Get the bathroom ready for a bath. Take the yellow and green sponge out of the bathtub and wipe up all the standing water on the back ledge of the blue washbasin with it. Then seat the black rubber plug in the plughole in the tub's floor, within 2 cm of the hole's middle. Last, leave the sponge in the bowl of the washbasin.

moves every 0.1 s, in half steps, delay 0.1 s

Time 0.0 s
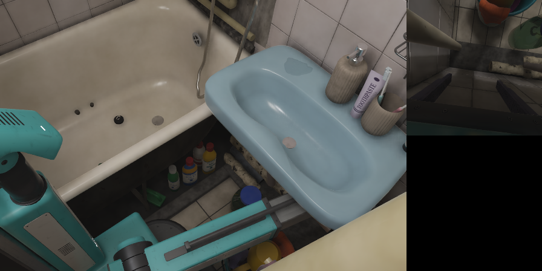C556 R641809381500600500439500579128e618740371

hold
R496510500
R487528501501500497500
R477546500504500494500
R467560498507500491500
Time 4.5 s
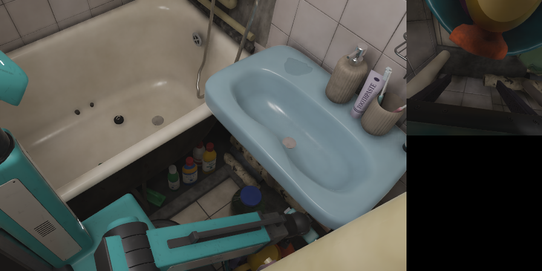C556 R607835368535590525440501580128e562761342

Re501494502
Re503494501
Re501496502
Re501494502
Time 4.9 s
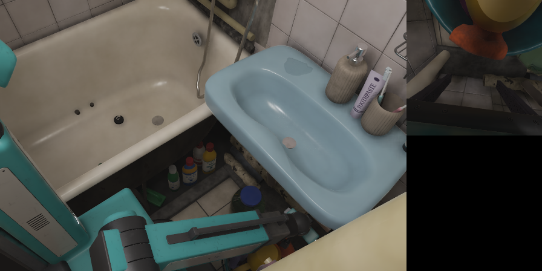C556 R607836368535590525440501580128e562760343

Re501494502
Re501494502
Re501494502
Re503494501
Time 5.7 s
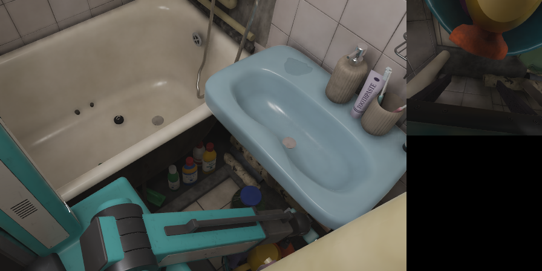C556 R607835368535590525440501580128e564758343

Re500498500
Re499498503
R500498500e501496502
Re501496502
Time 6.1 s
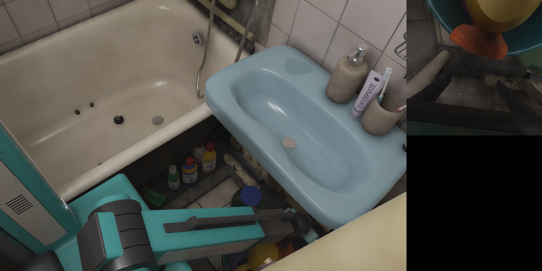C556 R607835368535590525440501580128e564757343

hold
Re500498500
hold
hold
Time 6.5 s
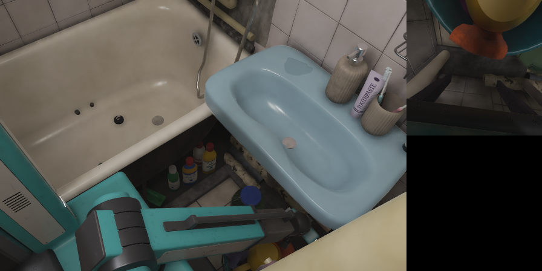C556 R607835368535590525440501580128e564757343

hold
hold
R484482498499500498500
R466466496
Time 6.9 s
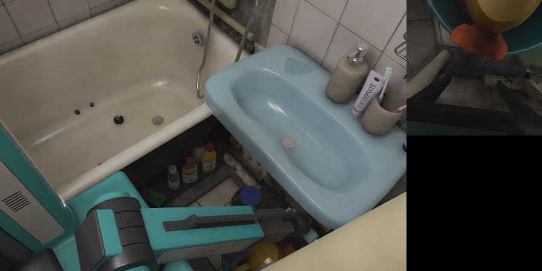C556 R607835367535590525440501580128e564757343

R447450495499500498500
R437442497499498498500
R427440500497498499500
R420446505494498500500
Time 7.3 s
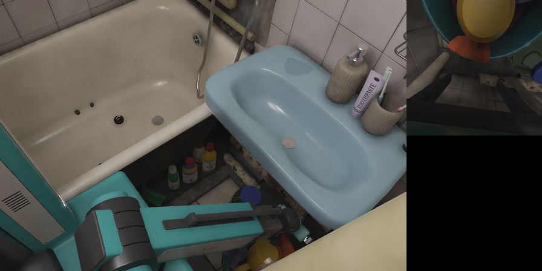C556 R595824367536590524440503580128e553748342

R413460512489500504500
R409472520483502507500
R408488527476504511500
R408500529473504513500
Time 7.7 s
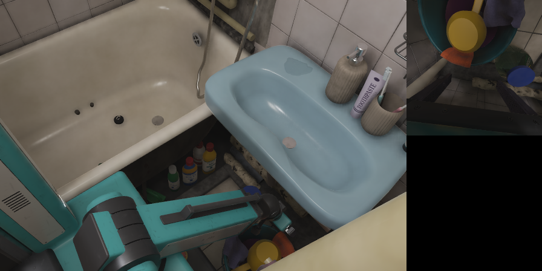C556 R577817370534593515440509580128e538737347

R405504522468506512500
R400502513466506511500
R399496505465506509500
R399492499465506509500
